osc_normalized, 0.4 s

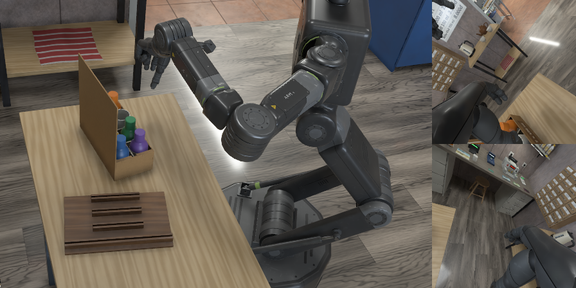R 516 -31 382, 0 0 -100, 100 0 0, 96, tips 15 -12 123, 21 106 124, 4 106 125, -13 107 122, -28 104 102. L 451 208 199, 18 6 -98, -35 94 -1, 60, tips 15 -9 125, 24 -84 125, 7 -84 125, -10 -40 66, -21 -39 59. Base. Camera 238 1414 1117, 1 -73 -68, -98 -14 14

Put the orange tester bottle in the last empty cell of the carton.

[0.003, -0.001, -0.001, 0.000, 0.000, 0.000, -1.00, 0.000, 0.000, 0.000, 0.000, 0.000, 0.000, 0.000, 0.000, 0.000, 0.000, 0.000, 0.000, 0.000, 0.000, 0.000, -0.038, -0.007, 0.007, 0.000, 0.000, 0.000, -0.25, 0.000, 0.000, 0.000, 0.000, 0.000, 0.000, 0.000, 0.000, 0.000, 0.000, 0.000, 0.000, -0.002, 0.000, 0.006, 0.000, 0.000, 0.000]
